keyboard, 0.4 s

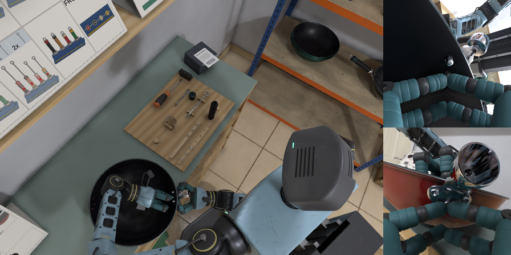R 16 1039 244, -97 -22 -4, 3 -29 96, 0, tips 19 -7 109, 19 8 109, -19 4 109, -19 -7 117. L 17 1028 220, 91 38 -14, 30 -86 -42, 0, tips 19 7 109, 19 -7 109, -19 -5 108, -19 5 108. Base. Camera 1090, 8 88 46, 100 -9 0

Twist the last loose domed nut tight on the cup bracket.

L> a1 f2 w1 i7 e3 j1
